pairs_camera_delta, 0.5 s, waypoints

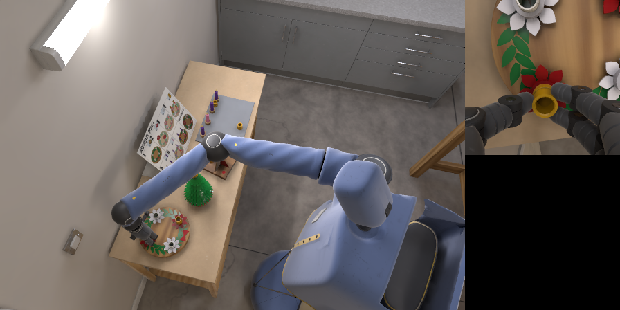R -411 388 1495, -2 48 88, 90 40 -20, 18, tips 0 -21 176, 15 19 178, -15 19 177. Base. Camera 1576, 1 -49 -87

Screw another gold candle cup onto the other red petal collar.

position x=+3 y=+1 z=+2 rotation rx=-1.1 ry=+28.3 rz=+51.1 grip=-15 thumb thumb_x=+0 thumb_y=+8 thumb_z=-3 index index_x=+0 index_y=-7 index_z=-2 middle middle_x=+0 middle_y=-5 middle_z=-1 | base forward=+0 left=+0 turn_left=+0.0
